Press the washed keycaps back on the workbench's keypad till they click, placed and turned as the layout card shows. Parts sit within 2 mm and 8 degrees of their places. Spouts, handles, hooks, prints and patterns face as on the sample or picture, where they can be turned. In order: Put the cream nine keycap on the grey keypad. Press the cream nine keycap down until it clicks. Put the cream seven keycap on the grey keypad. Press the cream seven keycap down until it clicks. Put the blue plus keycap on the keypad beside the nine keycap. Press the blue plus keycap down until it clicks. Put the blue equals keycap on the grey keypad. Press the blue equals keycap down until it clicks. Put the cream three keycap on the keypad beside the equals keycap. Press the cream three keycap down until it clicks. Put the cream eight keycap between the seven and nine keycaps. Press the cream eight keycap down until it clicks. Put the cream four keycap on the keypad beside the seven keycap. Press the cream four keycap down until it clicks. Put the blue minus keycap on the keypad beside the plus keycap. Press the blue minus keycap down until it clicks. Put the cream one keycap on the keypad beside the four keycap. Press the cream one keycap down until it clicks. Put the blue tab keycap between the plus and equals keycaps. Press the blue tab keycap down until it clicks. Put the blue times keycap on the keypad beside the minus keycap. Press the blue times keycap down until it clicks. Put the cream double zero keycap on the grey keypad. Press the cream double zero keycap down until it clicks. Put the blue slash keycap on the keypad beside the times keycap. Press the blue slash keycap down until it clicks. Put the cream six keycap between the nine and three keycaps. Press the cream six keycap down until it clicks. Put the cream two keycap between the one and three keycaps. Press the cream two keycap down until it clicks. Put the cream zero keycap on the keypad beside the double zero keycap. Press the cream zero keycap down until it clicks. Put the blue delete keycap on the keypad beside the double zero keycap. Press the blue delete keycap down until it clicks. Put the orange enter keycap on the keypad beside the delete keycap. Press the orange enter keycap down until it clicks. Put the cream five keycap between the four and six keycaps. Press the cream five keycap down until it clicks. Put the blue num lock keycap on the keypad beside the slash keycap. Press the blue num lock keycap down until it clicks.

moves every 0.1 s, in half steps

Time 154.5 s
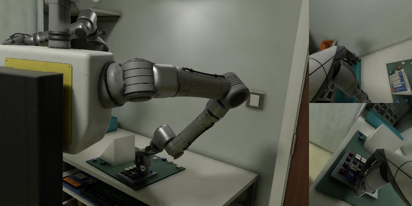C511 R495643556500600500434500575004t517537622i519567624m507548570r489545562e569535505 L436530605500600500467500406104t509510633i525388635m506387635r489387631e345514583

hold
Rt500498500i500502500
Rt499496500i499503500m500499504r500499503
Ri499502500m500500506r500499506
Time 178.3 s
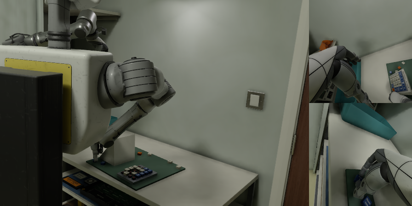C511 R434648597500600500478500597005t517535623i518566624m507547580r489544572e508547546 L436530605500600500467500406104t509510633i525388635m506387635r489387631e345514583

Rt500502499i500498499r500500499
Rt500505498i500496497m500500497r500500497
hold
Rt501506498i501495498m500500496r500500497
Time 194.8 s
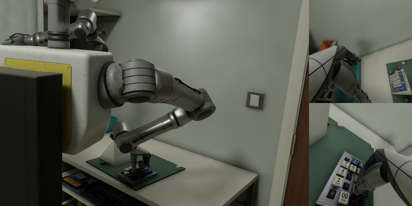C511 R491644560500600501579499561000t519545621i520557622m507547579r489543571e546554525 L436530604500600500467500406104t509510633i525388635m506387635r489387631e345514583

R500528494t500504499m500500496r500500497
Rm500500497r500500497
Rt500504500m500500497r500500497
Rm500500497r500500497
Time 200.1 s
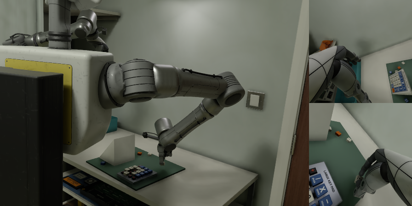C511 R516639578501600500517500599004t517536622i519566624m507547570r489545562e567535509 L436530605500600500467500405104t509510633i525388635m506387635r489387631e345515583

R409484449500430500500e500482503
R407488448500432503500e497490505
R407490448500432503500e491492513
R409494449498432501500e487492519
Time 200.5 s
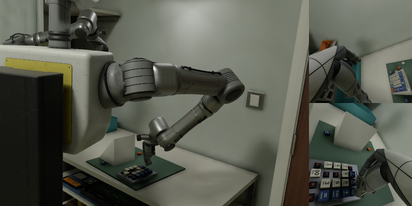C511 R497637568501600501469499595004t517536622i519566624m507548569r489546562e566532510 L436530605500600500467500406104t509510633i525388635m506387635r489387631e345514583

R415500454498436501500e483500523
R426504461498446501500e481502524
R440508467498456501500e481502524
R461512476498470501500e481508521
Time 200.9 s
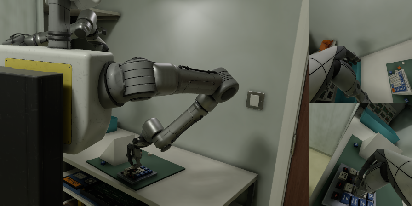C511 R484638561501600500438500578004t517536622i519566624m507548569r489546562e563532515 L436530605500600500467500406104t509510633i525388635m506387635r489387631e345514583

R476512484498480501500e489510512
R489508494e494512505
Re498506501
R499500498
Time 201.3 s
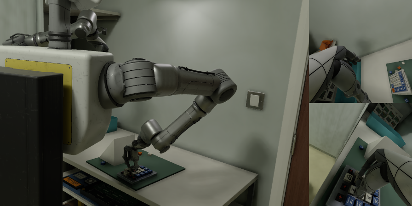C511 R482640560500600500433500574004t517536622i519566624m507548569r489546562e561534516 L436530605500600500467500406104t509510633i525388635m506387635r489387631e345515583

hold
R500500497
R502504496500496500500
R500510494500494500500
R500512494
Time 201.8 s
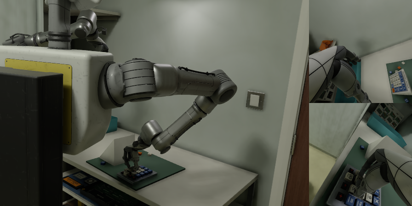C511 R482641560500600500432500573004t517536622i519566624m507548569r489546562e561535516 L436530605500600500467500406104t509510633i525388635m506387635r489387631e345515583

R500512497
R500508500
R499506498t500505499i500496499
Rt500502500i500499500
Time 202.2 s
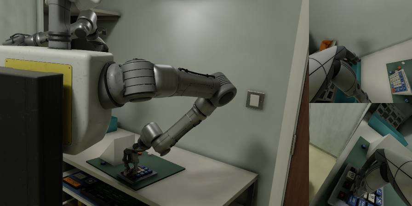C511 R482643560500600500431500573004t517536622i519566624m507548569r489546562e561537516 L436530605500600500467500405104t509510633i525388635m506387635r489387631e345515583

Rt500499500i500501500
hold
Rt500498500i500501500
Rt500498500i500502500
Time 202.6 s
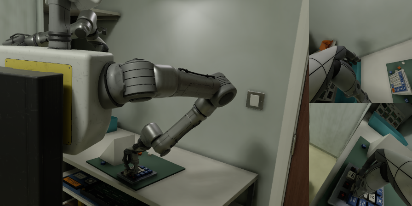C511 R482643560500600500431500573006t517535622i519566624m507548569r489546562e561537516 L436530605500600500467500406104t509510633i525388635m506387635r489387631e345515583

Rt500497500i500504500
hold
Ri500504500
hold
Ri499503501
hold
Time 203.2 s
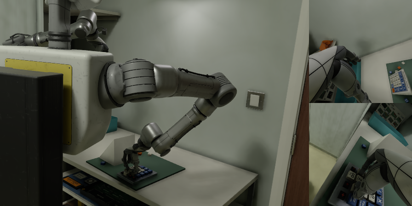C511 R482643559500600500431500573010t517532622i519570623m507548569r489546562e561537516 L436530605500600500467500406104t509510633i525388635m506387635r489387631e345515583

R499496498
R500494500
R500490500t500502500i499499500m500499511r500498509
R503492500t501505500i500494499
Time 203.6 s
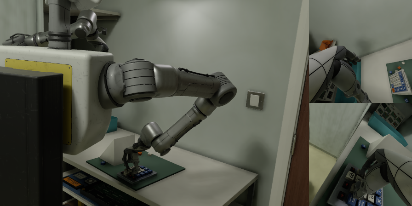C511 R482642560500600500431500573011t517533622i518572624m507547572r489545564e561536516 L436530605500600500467500406104t509510633i525388635m506387635r489387631e345515583

R504494502t501505500
R503498503t501505500i501494500
R500500500t501505500i501495500
R499502498t501505500i501495500
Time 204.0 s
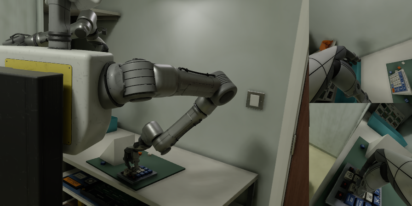C511 R482642560500600500431500573001t518539622i519564624m507547580r489544571e562536516 L436530605500600500467500406104t509510633i525388635m506387635r489387631e345515583

R499504498t501505500i501495500
R499508498t501505500i500495500
R500514497t501504500i500495500
R500518497t500501500i500499500
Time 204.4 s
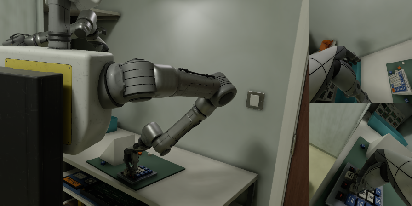C511 R482643561500600500431500573000t519544622i519559623m507547580r489544571e561537516 L436530605500600500467500406104t509510633i525388635m506387635r489387631e345515583

R503524495500500500500t500503499i500497499m500500499r500500499
R503528495t501505498i501496498m500500496r500500497
R505530496t500505499
Rt500504500i500497500m500500496r500500497
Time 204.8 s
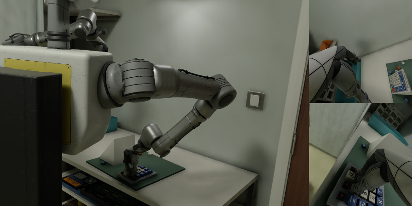C511 R482644560500600500431500573000t519545620i520557621m507547578r489544569e561539515 L436530604500600500467500406104t509510633i525388635m506387635r489387631e345515583

Rt500504501i500497501m500500497r500500497
hold
Rt500504501m500500497r500500497
R505522496t500504500
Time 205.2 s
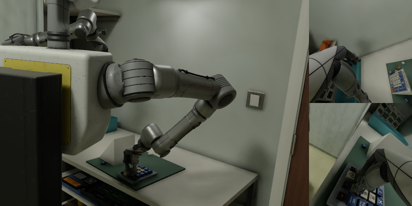C511 R482644560500600500431500573000t519545620i520557621m507547574r489544565e561539516 L436530604500600500467500406104t509510633i525388635m506387635r489387631e345515583

R505504496t499499502i499502502m499500500r500501500e498500501
R506484498t498491502i498509503m499500502r500500504e500480503
R511478504t497485502i498514503r500499506e503476500
R516476513500502500500t498487501m500498505r500499506e504476499
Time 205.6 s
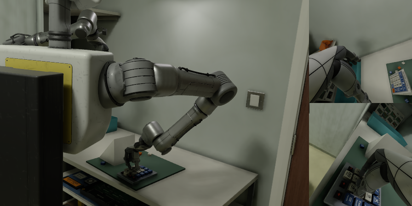C511 R483642561500600500431500573006t517535622i518568624m507547574r489543569e562535516 L436531605500600500467500406104t509510633i525388635m506387635r489387631e345514583

R526482527498504501500i499507500m500499504e503478500
R538484547498506504500e501478502
R547488570497508505500m500502503e497486505
R550492589494510505500m500501502e492494509
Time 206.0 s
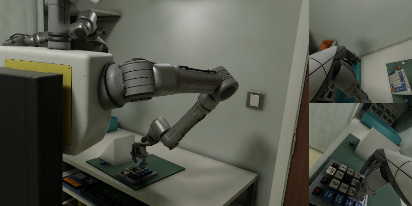C511 R491639572497600498435500576013t516530623i518572624m507547579r489543572e562531516 L436530605500600500467500405104t509510633i525388635m506387635r489387631e345515583

R544496602492510507500e477504525
R530500609495510507500
R512502614498510507500
R496506615497512505500
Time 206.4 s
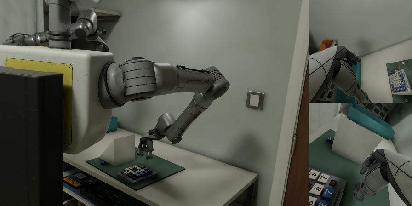C511 R497640595491599493440500580013t516530623i518572624m507547580r489543572e556532523 L436530605500600500467500405104t509510633i525388635m506387635r489387631e345514583

R475510612495512507500e417534566
R460512606495512507500e409542563
R448518595497510505500e401548559
R440518586498510507500
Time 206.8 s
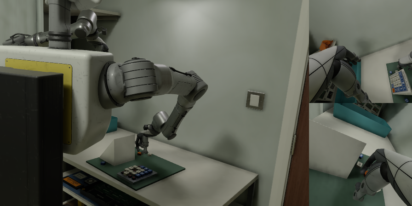C511 R490642614486599490446501584013t516530623i518572624m507547580r489543572e538538535 L436530605500600500467500405104t509510633i525388635m506387635r489387631e345514583

R440518568500510506500
R445518550500508503500
R460518530500506503500
R472516516
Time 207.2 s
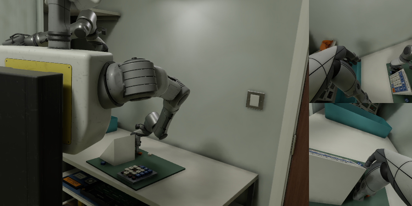C511 R479646626482598489450501587013t516530623i518572624m507547580r489543572e522546542 L436530605500600500467500406104t509510633i525388635m506387635r489387631e345514583

R488510505
R496504498
hold
hold
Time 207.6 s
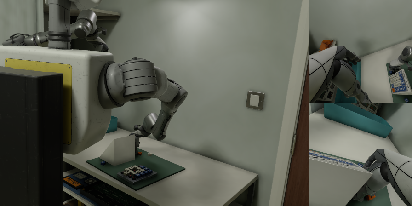C511 R478648627482598489451500587013t516530623i518572624m507547580r489543572e520549542 L436530605500600500467500406104t509510633i525388635m506387635r489387631e345514583

hold
hold
R503498495
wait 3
R500500494t500501500
